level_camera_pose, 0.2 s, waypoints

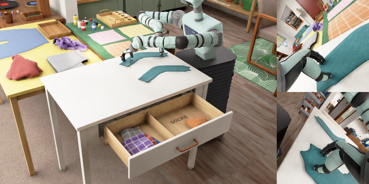R 189 986 2041, 0 100 0, 12 0 -99, 38, tips 13 14 104, 18 65 105, 3 65 105. L -58 986 1904, 0 100 0, 89 0 -46, 38, tips 12 -14 105, 18 -65 105, 4 -65 105. Base. Camera 1853, 1 55 84, 100 -2 0
R547746760500600500512500401038t500500500i500500500m500500500 L486747726500600500589500454038t500500500i500500500m500500500 B500500500

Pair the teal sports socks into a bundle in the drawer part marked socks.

R548747760500600500512500401038
